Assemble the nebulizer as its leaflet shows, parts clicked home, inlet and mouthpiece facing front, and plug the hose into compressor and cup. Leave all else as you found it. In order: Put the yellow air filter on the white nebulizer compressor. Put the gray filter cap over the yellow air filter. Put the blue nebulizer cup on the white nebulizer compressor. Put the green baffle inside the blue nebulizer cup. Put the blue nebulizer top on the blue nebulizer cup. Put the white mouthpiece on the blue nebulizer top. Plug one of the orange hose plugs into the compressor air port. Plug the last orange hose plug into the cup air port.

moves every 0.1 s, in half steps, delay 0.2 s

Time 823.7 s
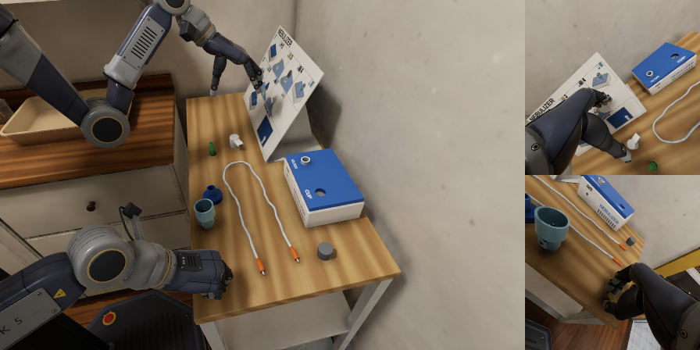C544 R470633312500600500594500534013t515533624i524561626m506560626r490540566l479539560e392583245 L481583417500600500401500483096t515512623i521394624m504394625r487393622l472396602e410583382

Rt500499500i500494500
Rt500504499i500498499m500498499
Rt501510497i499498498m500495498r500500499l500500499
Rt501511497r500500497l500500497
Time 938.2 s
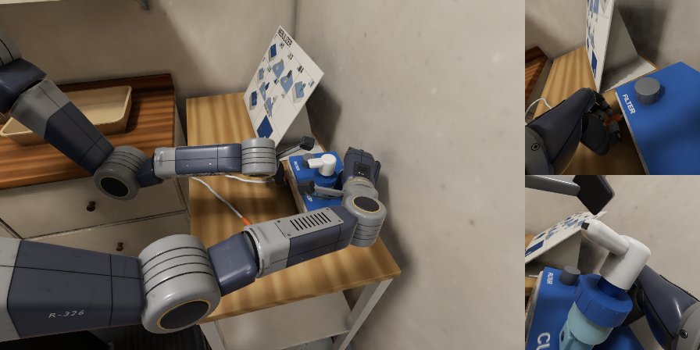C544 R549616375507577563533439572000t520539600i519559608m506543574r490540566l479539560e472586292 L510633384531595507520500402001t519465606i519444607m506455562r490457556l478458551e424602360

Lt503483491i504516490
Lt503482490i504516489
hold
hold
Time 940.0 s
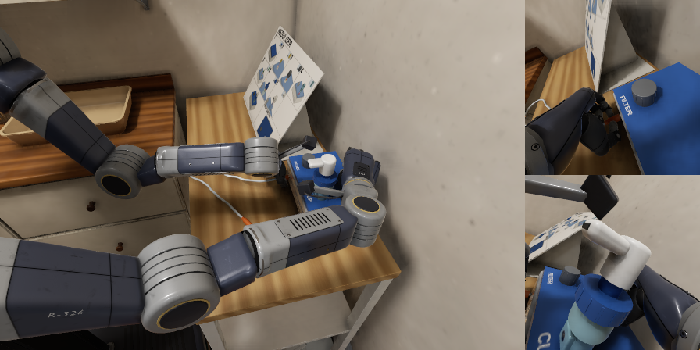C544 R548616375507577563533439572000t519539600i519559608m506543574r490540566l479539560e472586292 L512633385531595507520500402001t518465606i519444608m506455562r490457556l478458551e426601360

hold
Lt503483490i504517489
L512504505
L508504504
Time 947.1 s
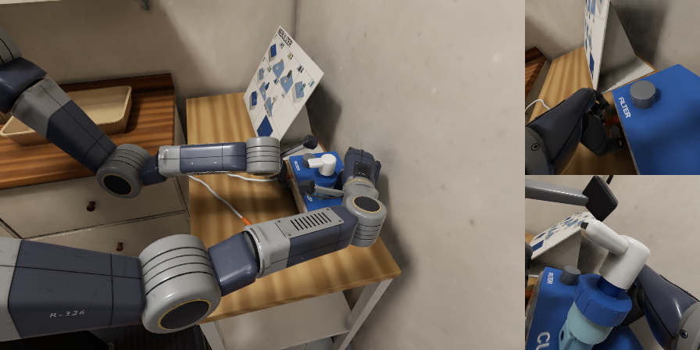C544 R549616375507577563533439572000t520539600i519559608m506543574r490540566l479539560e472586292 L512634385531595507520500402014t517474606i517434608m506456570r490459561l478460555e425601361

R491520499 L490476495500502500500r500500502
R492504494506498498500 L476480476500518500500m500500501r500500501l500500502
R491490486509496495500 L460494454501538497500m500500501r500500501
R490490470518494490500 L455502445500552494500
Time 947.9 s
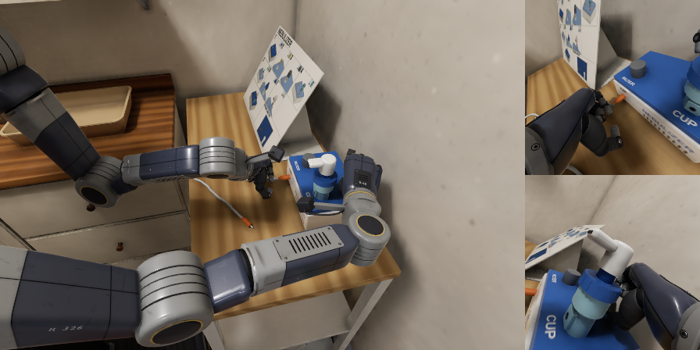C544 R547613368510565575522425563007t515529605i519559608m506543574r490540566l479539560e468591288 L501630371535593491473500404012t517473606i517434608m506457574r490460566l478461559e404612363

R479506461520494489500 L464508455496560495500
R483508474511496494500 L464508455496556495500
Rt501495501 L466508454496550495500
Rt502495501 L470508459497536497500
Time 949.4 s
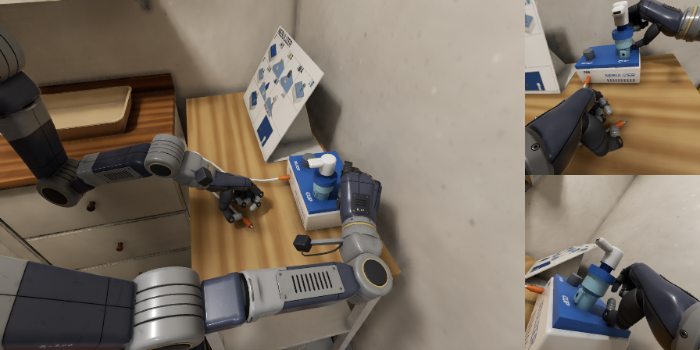C544 R544612361511553584513415551005t518531604i519559608m506543574r490540566l479539560e466594285 L488632353525591467421500439012t517473606i517434608m506457574r490460566l478461560e381615367

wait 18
R496514499t500495502i500500499
R496522499t500501500i500497497m500500498r500500497l500500498
R496532499501500502500t500505499i501493495m500500497l501500497
R494540502t500505499i501492496m500500497r500500497
R496540506t499494504i499505502m500500502r500500502l500500502
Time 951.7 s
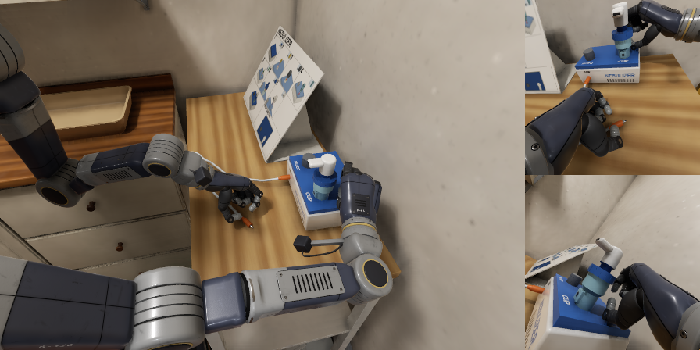C544 R544613361511553584513415551001t518534603i519557606m506543573r490540565l479539559e467593285 L488632353526591467421500439012t517473606i517434608m506457574r490460566l478461560e381615367

R494534506m500500502r500500502l500500502
R494536506t498487507i499507503m500500502
Rt497483508m500500501r500500501l500500501
Rt497480509
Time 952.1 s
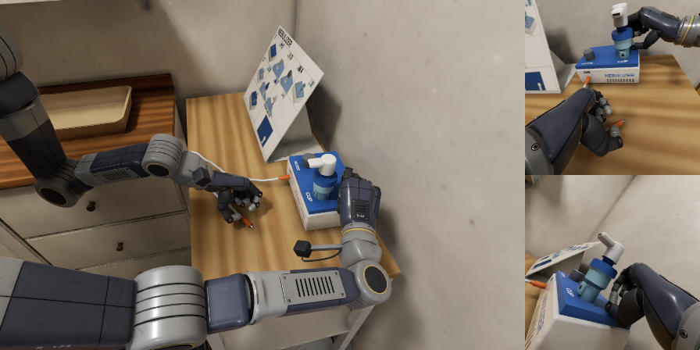C544 R544615360511553584513415551000t519543600i518560607m506543573r490540565l479539559e468592285 L487632353526591467421500439012t517473606i517434608m506457574r490460566l478461560e381615367

Rt496477509
Rt495476508
Rt494475507 L503512501500498500500
R490544507t494475506 L504528501500494500500
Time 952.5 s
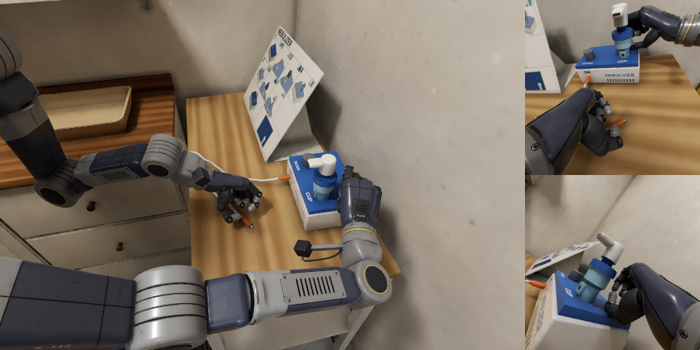C544 R544614360511553584513415551000t520541603i518562607m506543574r490540566l478539560e468592285 L487631353526591467421500439012t517473606i517434608m506457574r490460566l478461560e381615367

Rt494475506 L506540500498492501500
R492544507t494477506 L507542502498494501500
Rt494479506 L505532503
Rt494480504 L504518501
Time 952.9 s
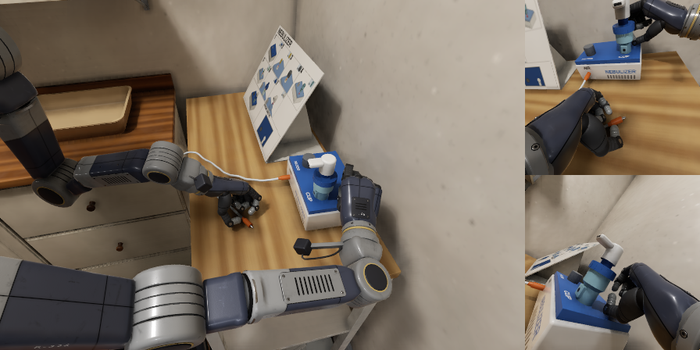C544 R544613360512553584513415551000t520539604i518562607m506543574r490540566l478539560e468592285 L487637353527591468423500436012t517473606i517434608m506457574r490460566l478461560e379615367

R492544507t495482503
R492540507t495483502
Rt495485502 Lt500495500i500505500
Rt495482504
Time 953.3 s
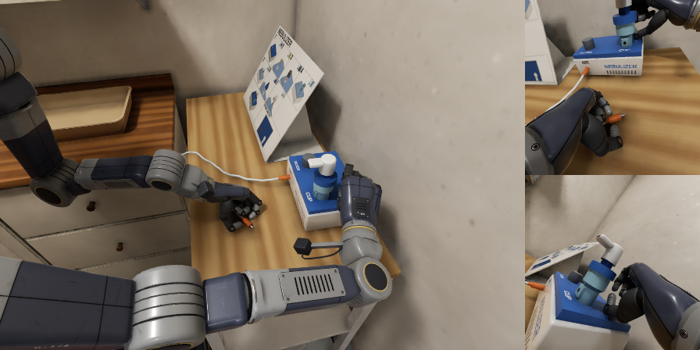C544 R544614360511553584513415552000t520540603i518562607m506543574r490540566l478539560e468592285 L487640353528591468424500435012t517472606i517434608m506457574r490460566l478461560e379615367

Rt495482505
Rt496484505 Li501505500
Li501505500
Lt500499500i501505500
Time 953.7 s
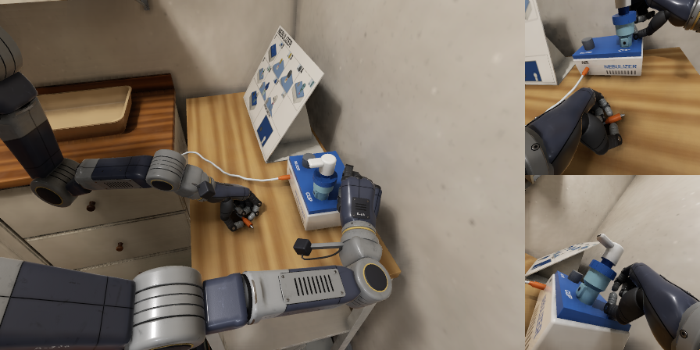C544 R544614360511553584513415552000t520541601i518562607m506543574r490540566l478539560e468592285 L488640353527591468424500435006t518468606i518438608m506457574r490460566l478461560e379615367

Lt500497500i500505500
Rt496484505 Lt500500499i500501499
Lt501495498i501505497m500500498r500500498l501500498
Lt501491495i502509494m500500497r500500497
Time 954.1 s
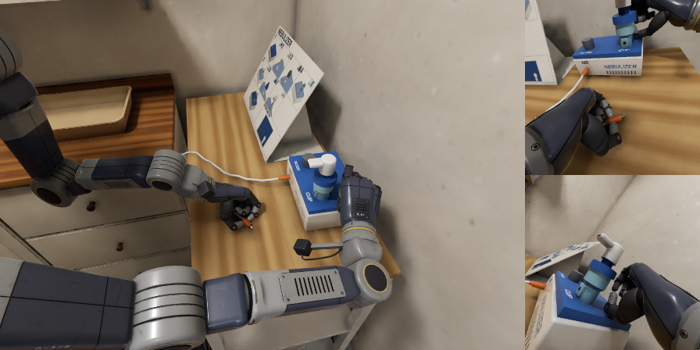C544 R544614360511553584513415552000t520541601i518562607m506543574r490540566l478539560e468592285 L488639353528591468424500435002t518467606i518442608m506457574r490460566l478461560e379615367

R492538507t496484505 Lt501493497i501507496l501500497
Lt500496499i500505499m500500497r500500497l501500497
Lm500500497r500500497
R492536509 Lm500500497r500500497l500500498
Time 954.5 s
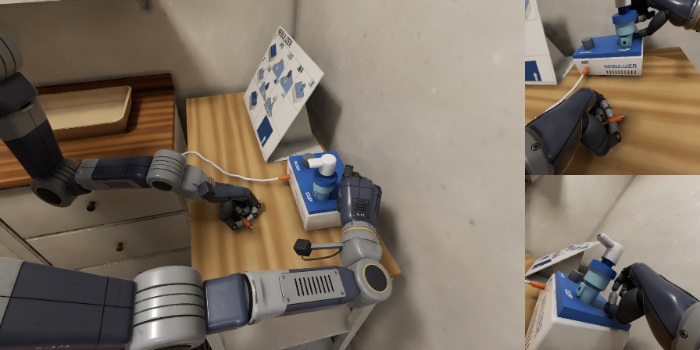C544 R544614360511553584513415552000t520542600i518562607m506543574r490540566l478539560e468592285 L488640353527591468424500435001t518466605i519443607m506456571r490460564l479461557e379615367

Lt500495498i501505497m500500497r500500497l500500498
R492538509 Lt500494497i501506496m500500497l500500498
Lt501493496i502508495m500500497r500499497l500499498
Lt500496498i501505497m500500497l500499498
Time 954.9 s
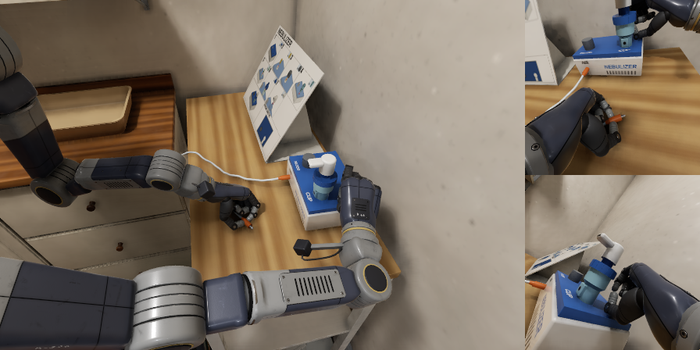C544 R544614360511553584513415552000t520542600i518562607m506543574r490540566l478539560e468592285 L488639353528591468424500435001t518466606i518443608m507456568r490460560l479461554e379615367

Rt497483505 Lm500500497
Lm500499498r499499498l500499499
Ll500499499
hold
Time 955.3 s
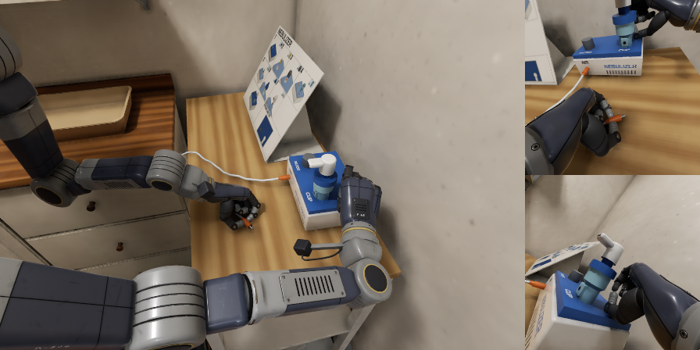C544 R544614360511553584513415552000t520541600i518562607m506543574r490540566l478539560e468592285 L488640353527591468424500435001t518466606i519443608m507456564r490459558l479460552e379615367

Lm500499499r500498499l500499499
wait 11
L508486504500498500500t500495498i501506497
L514468504500492500500i501507497
L530464503501478502500t501494497
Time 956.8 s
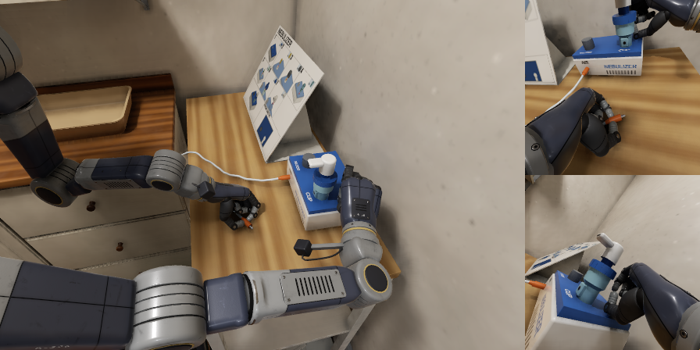C544 R544614360511553584513415552000t520541599i518562607m506543574r490540566l478539560e468592285 L488639353527591468424500435002t518466606i518443608m506455562r490457556l478458551e380615367

L543472503499464503500
L545478502498458501500
L543480503500456500500
L539482504500456500500i501507496
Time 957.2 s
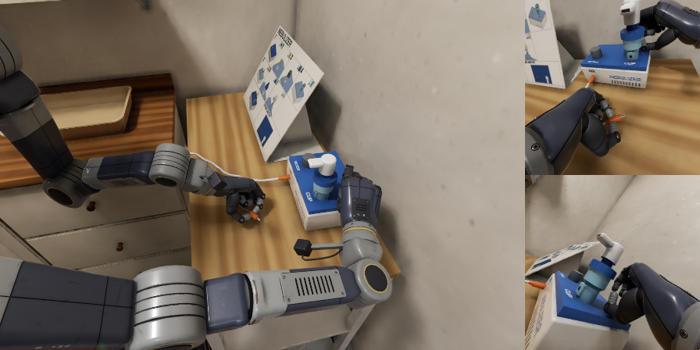C544 R545614360511553584513415552000t520541599i518562607m506543574r490540566l478539560e468592285 L494632354533591473438499422002t518465606i518443608m507455562r490457556l478458551e392615365

L539482502500456500500t501493497i502508495
L539484502500456500500t500494498i501507496
L539484502500456500500t501493497i502508495
L539484504501456502500t500494497i501507496
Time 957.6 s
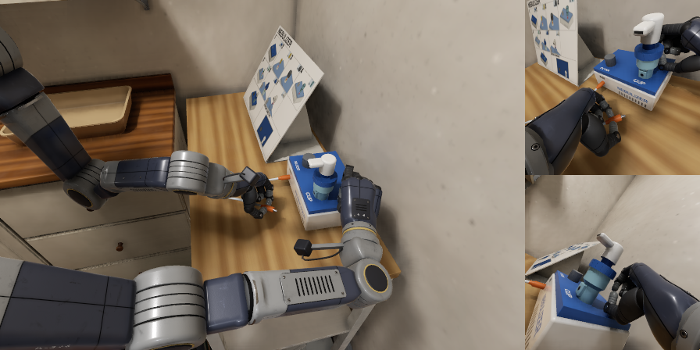C544 R545614360511553584513415552000t520541599i518562607m506543574r490540566l478539560e468592285 L503626354540590486467500406001t518465606i519443608m507455562r490457556l478458551e407611361

L541484504501456502500t501494497
L543482503500456500500
L545482504498460501500t501493497
L544490505498472501500t501494497
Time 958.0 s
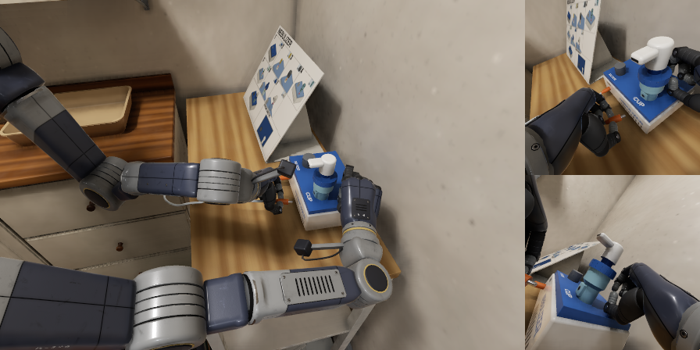C544 R545614360511553584513415552000t520541599i518562607m506543574r490540566l478539560e468592285 L511622355543591500500500400001t517465606i518443608m507455562r490457556l478458551e423602353

L538502507500482500500
L523506505
hold
hold
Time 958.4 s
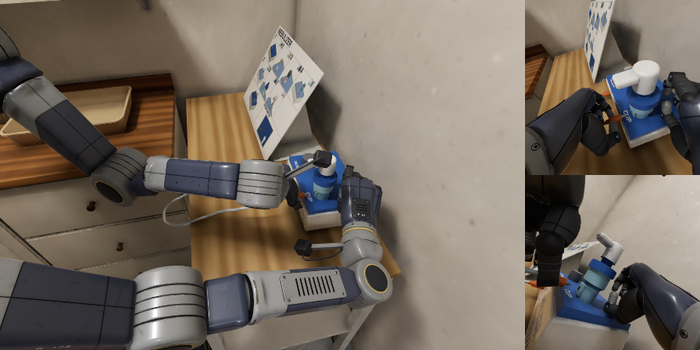C544 R545614360511553584513415552000t520541599i518562607m506543574r490540566l478539560e468592285 L519620356542590508520500402001t517465606i518443608m507455562r490457556l478458551e432593350

hold
hold
L505506503
L506508504
L508508504
